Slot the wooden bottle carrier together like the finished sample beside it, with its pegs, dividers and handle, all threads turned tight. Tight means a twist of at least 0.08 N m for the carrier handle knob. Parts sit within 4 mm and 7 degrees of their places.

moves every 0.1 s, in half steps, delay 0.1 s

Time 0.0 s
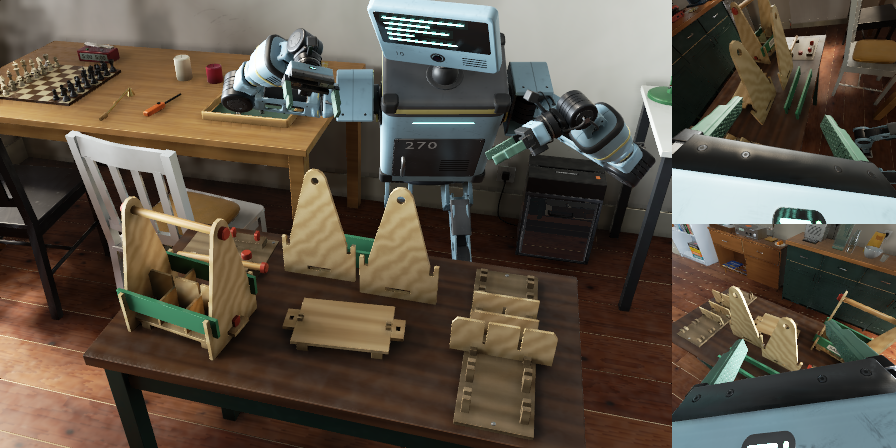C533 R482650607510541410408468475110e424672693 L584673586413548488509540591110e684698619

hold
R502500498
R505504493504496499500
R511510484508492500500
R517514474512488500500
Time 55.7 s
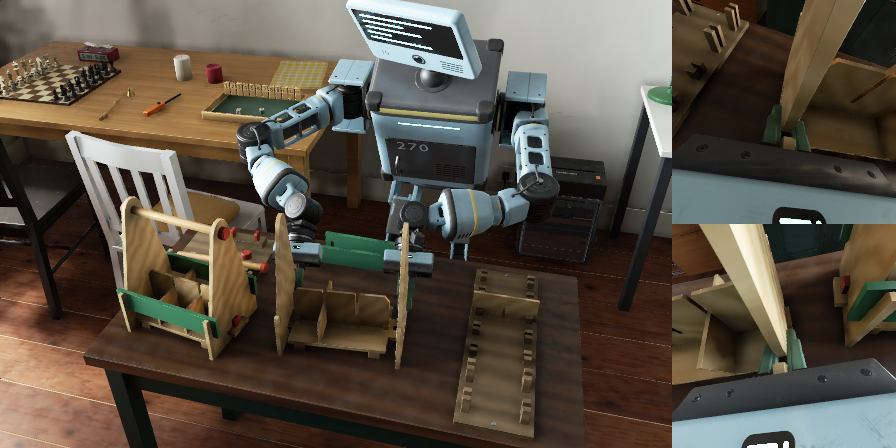C533 R466735537486560421402501518009e439692648 L529735526485558420402501519009e614700584

R516498497 L485500505e491484498
R516498497 L484500503501502504500e489484498
R518498497 L482500503e492488500
R520498498 L483500505
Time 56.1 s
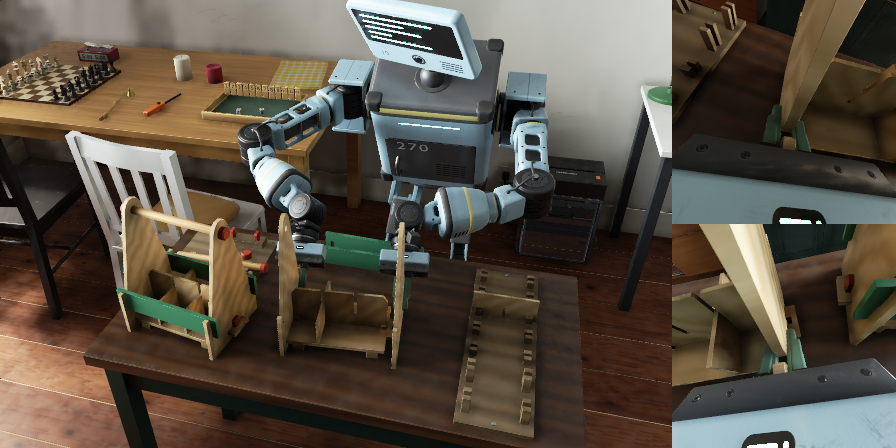C533 R468735537485560421402500519009e440693647 L527735526486558420402500518009e612697583

R520498498 L483500505500504502500
R518498498 L484500503
L486500503
R512498498
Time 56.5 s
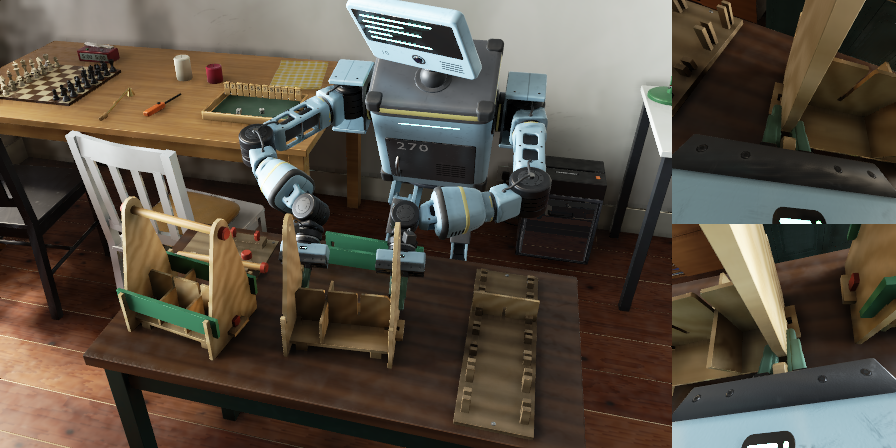C533 R470735536485560421402500519009e440693646 L525735526486558420402500518009e609697584

hold
hold
R520498510499496496500 L503500514
R531498520e495496505 L513500526
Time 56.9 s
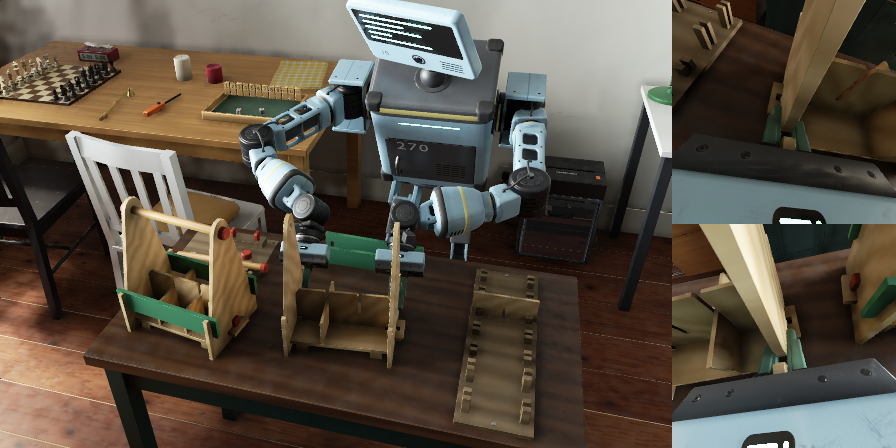C533 R470735536485560421402500519009e440693646 L525735527486558420402500518009e609697584

R543498532e493496507 L525500536
R549498539 L531500545
R554498544 L536500550
R556496548 L537500554
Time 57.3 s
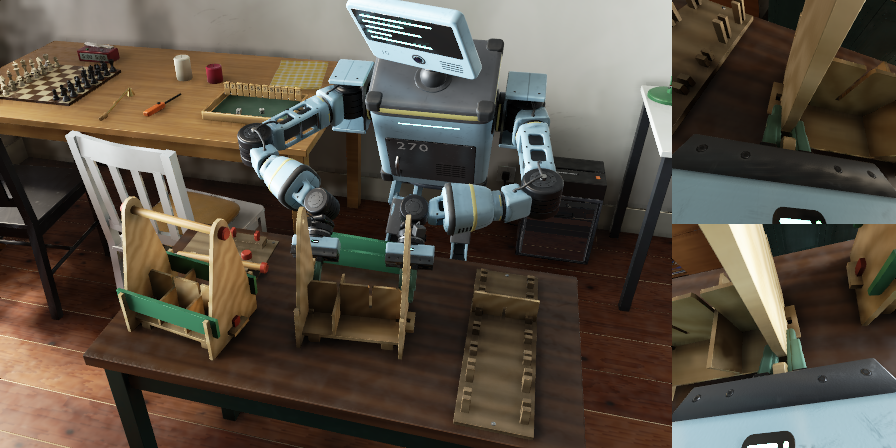C533 R477735544485560421402500519009e439693647 L532735534486558420402500518009e616697583

R559496550 L537500556
R558496548499494496500e498500502 L537500556e543500500
R556496546e500498500 L535500552e539498501
R551496541e504504497 L530500547
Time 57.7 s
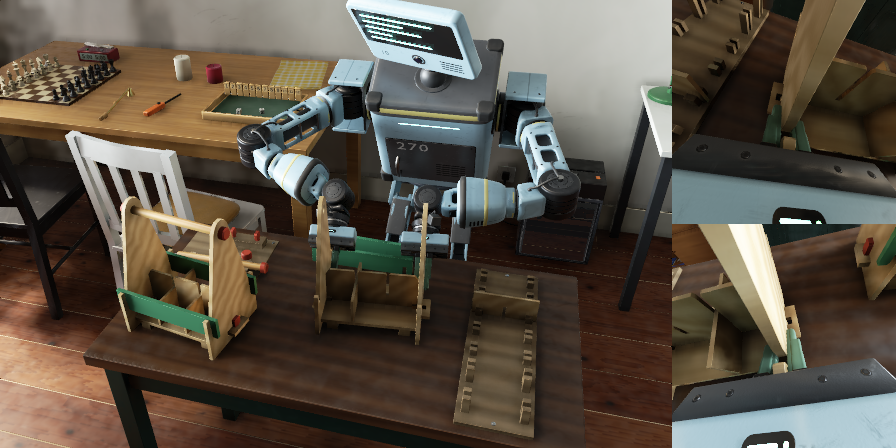C533 R487735554485560421402500519009e439694648 L543736545486558420402501517009e626698582

R543496532e504504497 L524500538
R535496524 L514500530
R525496513 L504500520
hold
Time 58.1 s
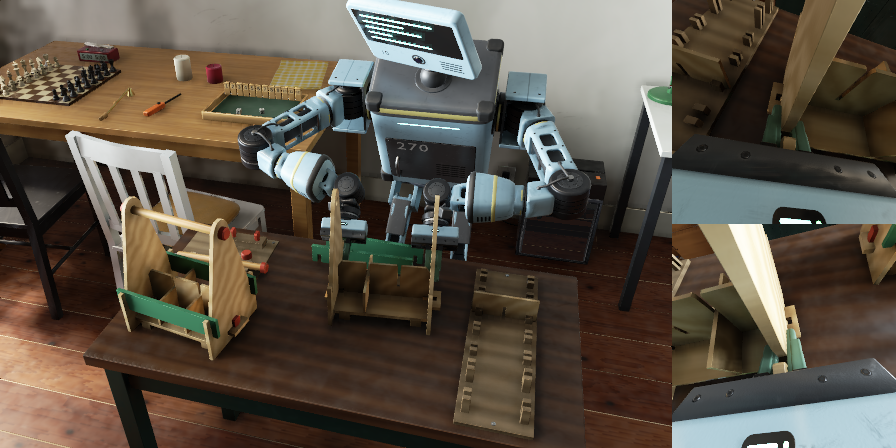C533 R493735561485560421402499519009e439695648 L549736551486558420402501517009e633698583

hold
hold
R512496498501496494521 L491500504500504502521
hold
hold
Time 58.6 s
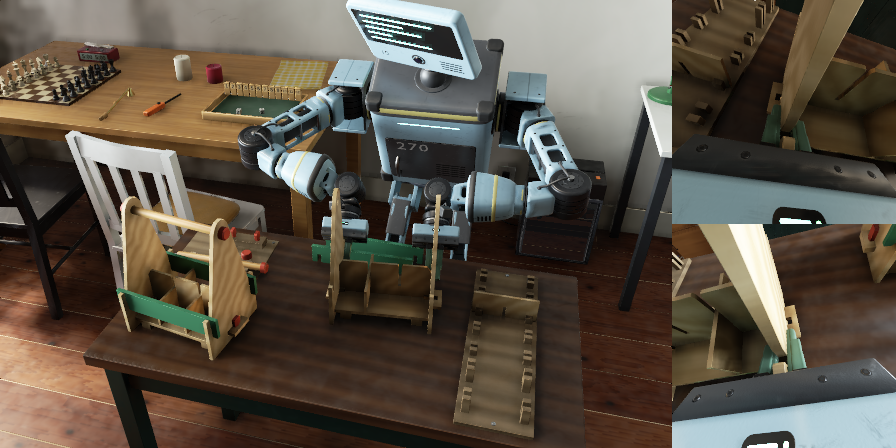C533 R494735561486560421402500518010e439695648 L549736552486558420402500518018e633698583

R500500500
hold
hold
R500492512500500502500 L505492513
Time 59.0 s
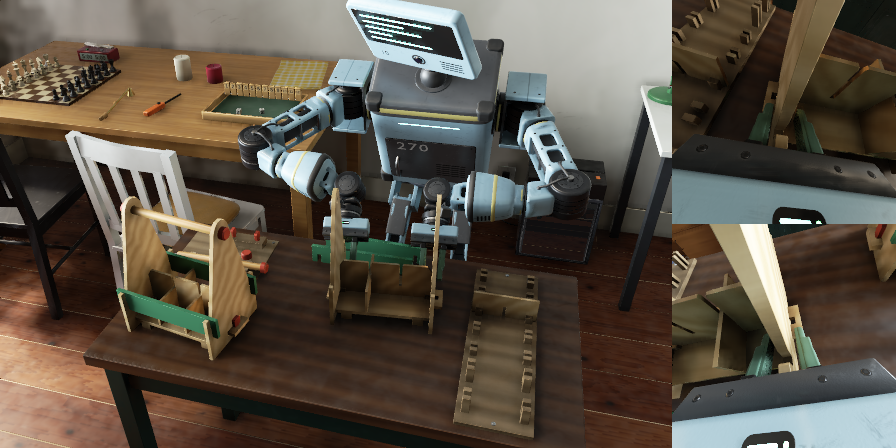C533 R495734561488560421401502517030e439695648 L548736552484558420402500519030e633698583

R501476535 L509474535500498500500e504486497
R503456556498498502500 L513456557500500500500e501466494
R506444570500494502500 L514446573500508498500e507464495
R507442568502486502500 L515450566500518498500e522470500
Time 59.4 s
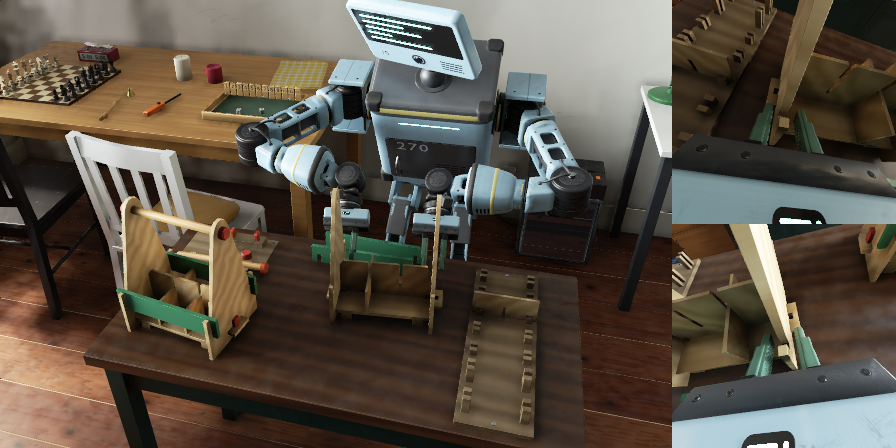C533 R496729568487560421401501516030e437692651 L550730559484558420402500519030e633695582

R508448551502474502500 L513460544500528500500
R507456535504466501500 L511464516502534500500
R504460530504464501500 L517462493502536500500
R500460529504464499500 L521456473502536500500
